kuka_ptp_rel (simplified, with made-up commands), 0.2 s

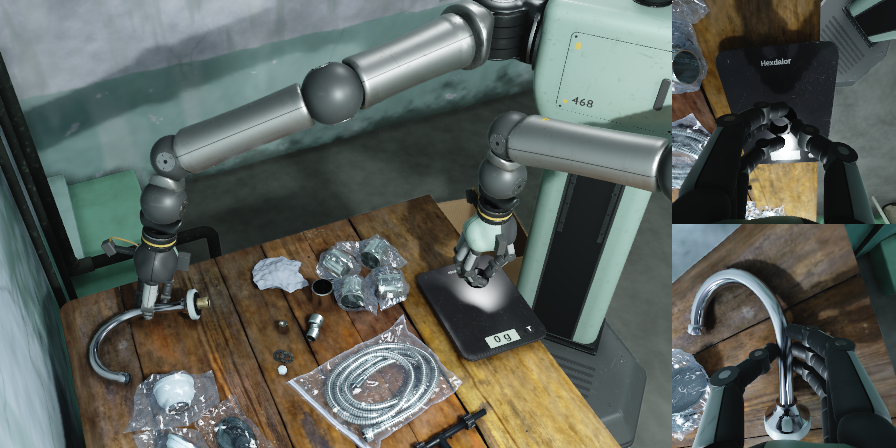R joints 91 27 127 41 52 14 -14, 623 -677 36, 28 -13 -95, -88 -44 -19, 11, tips 0 -15 144, 23 11 146, 0 14 146, -23 11 146. L joints 98 -13 -104 102 -72 3 152, 327 -143 82, 1 -2 -100, -59 80 -2, 22, tips 0 15 144, 23 -4 143, 0 -25 148, -23 -4 142. Torso joints 682. Camera 1275 13 1111, -65 -31 -70, -42 91 -1

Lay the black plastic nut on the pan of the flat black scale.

R: PTP_REL {A1 -1.08, A2 0.52, A3 0.76, A4 -1.23, A5 -0.43, A6 0.07, A7 0.26}
R: GRIP(0.0)
R: SET_thumb({thumb_x 0.0, thumb_y -1.0, thumb_z 0.9})
R: SET_ring({ring_x 0.0, ring_y -1.4, ring_z -1.1})
L: PTP_REL {A1 -1.69, A2 -0.70, A3 -2.33, A4 -0.95, A5 1.46, A6 -1.61, A7 -0.65}
L: GRIP(7.0)
